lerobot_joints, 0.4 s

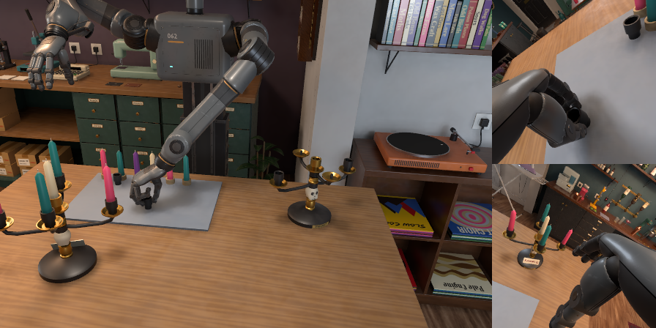R joints 47 119 -44 139 74 -41 66, 522 -299 1254, 15 13 -98, 99 -8 14, 96, tips 17 -13 122, 29 106 123, 6 107 125, -18 107 121. L joints 86 29 -119 87 80 -6 16, 552 -52 901, -1 -1 -100, -34 94 0, 21, tips 17 -26 124, 25 -65 125, 6 -62 125, -13 -41 65. Torso joints 794. Camera 1568 350 1557, -89 -8 -44, -11 99 3
{"right_j1.pos": 46.9, "right_j2.pos": 118.5, "right_j3.pos": -44.2, "right_j4.pos": 138.7, "right_j5.pos": 73.9, "right_j6.pos": -41.1, "right_j7.pos": 65.8, "right_grip.pos": 100, "right_thumb_x.pos": 16.9, "right_thumb_y.pos": -12.7, "right_thumb_z.pos": 121.9, "right_index_x.pos": 29.1, "right_index_y.pos": 106.0, "right_index_z.pos": 123.5, "right_middle_x.pos": 5.6, "right_middle_y.pos": 107.0, "right_middle_z.pos": 124.6, "right_ring_x.pos": -18.0, "right_ring_y.pos": 106.8, "right_ring_z.pos": 121.1, "left_j1.pos": 86.2, "left_j2.pos": 29.1, "left_j3.pos": -119.4, "left_j4.pos": 87.0, "left_j5.pos": 79.9, "left_j6.pos": -6.1, "left_j7.pos": 15.8, "left_grip.pos": 22, "left_thumb_x.pos": 16.9, "left_thumb_y.pos": -26.5, "left_thumb_z.pos": 123.5, "left_index_x.pos": 25.2, "left_index_y.pos": -65.3, "left_index_z.pos": 124.7, "left_middle_x.pos": 5.6, "left_middle_y.pos": -62.4, "left_middle_z.pos": 124.6, "left_ring_x.pos": -13.2, "left_ring_y.pos": -40.8, "left_ring_z.pos": 64.8, "t1.pos": 793.7}

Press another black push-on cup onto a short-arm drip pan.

{"right_j1.pos": 46.5, "right_j2.pos": 118.4, "right_j3.pos": -44.5, "right_j4.pos": 139.0, "right_j5.pos": 72.8, "right_j6.pos": -40.8, "right_j7.pos": 66.5, "right_grip.pos": 100, "right_thumb_x.pos": 16.8, "right_thumb_y.pos": -12.7, "right_thumb_z.pos": 121.9, "right_index_x.pos": 29.1, "right_index_y.pos": 105.9, "right_index_z.pos": 123.5, "right_middle_x.pos": 5.6, "right_middle_y.pos": 107.0, "right_middle_z.pos": 124.6, "right_ring_x.pos": -18.0, "right_ring_y.pos": 106.8, "right_ring_z.pos": 121.1, "left_j1.pos": 85.0, "left_j2.pos": 32.9, "left_j3.pos": -114.2, "left_j4.pos": 90.0, "left_j5.pos": 81.1, "left_j6.pos": -10.9, "left_j7.pos": 11.8, "left_grip.pos": 6, "left_thumb_x.pos": 18.5, "left_thumb_y.pos": -43.0, "left_thumb_z.pos": 119.4, "left_index_x.pos": 24.2, "left_index_y.pos": -58.1, "left_index_z.pos": 122.9, "left_middle_x.pos": 5.6, "left_middle_y.pos": -53.4, "left_middle_z.pos": 121.6, "left_ring_x.pos": -13.2, "left_ring_y.pos": -40.8, "left_ring_z.pos": 60.2, "t1.pos": 797.6}
